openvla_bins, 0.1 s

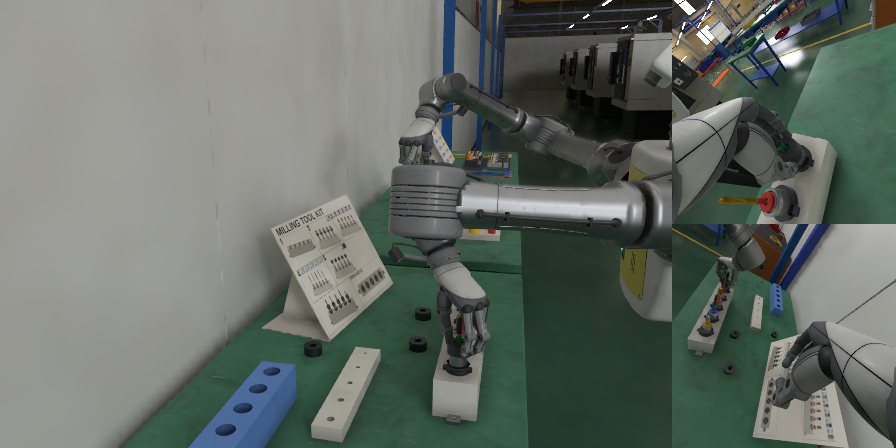R 219 -133 1565, 2 97 25, -65 21 -73, 8, tips 17 34 123, 18 68 124, 7 47 80, -11 43 71. L 229 223 1099, 3 97 26, -52 -21 83, 35, tips 14 -25 134, 27 -76 135, 7 -76 135, -11 -44 66. Base. Camera 627, -2 -97 -25

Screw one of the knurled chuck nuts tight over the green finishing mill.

128 128 128 128 128 128 19 128 128 128 128 128 128 128 128 128 128 128 128 128 128 128 127 93 118 86 128 128 128 128 128 128 128 128 128 128 128 128 128 128 128
